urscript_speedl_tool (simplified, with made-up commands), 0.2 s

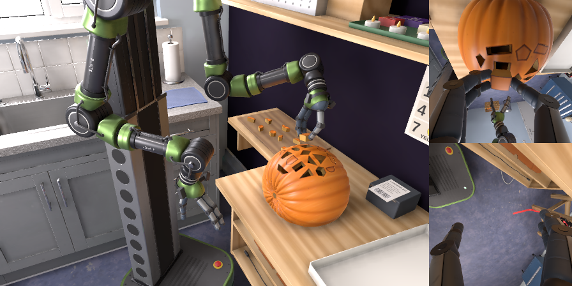R -50 711 725, 25 95 -19, 78 -31 -54, 126, tips 0 -75 146, 12 74 147, -12 74 147. L 311 539 950, -23 92 -32, 39 -22 -90, 28, tips 0 23 145, 12 -22 146, -12 -22 146. Base. Camera 778, 0 52 86, 100 1 0

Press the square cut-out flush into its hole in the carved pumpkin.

right: speedl(in_tool([0.000, 0.000, 0.000, 0.00, 0.00, 0.00]), a=5)
right: rq_move(0)
right: set_thumb([0.000, 0.000, 0.000])
right: set_index([0.000, 0.000, 0.000])
right: set_middle([0.000, 0.000, 0.000])
left: speedl(in_tool([0.002, -0.007, -0.002, 0.00, 0.00, 0.00]), a=5)
left: rq_move(228)
left: set_thumb([0.000, 0.000, 0.000])
left: set_index([0.000, 0.000, 0.000])
left: set_middle([0.000, 0.000, 0.000])
set_base([0.000, 0.000, 0.00])
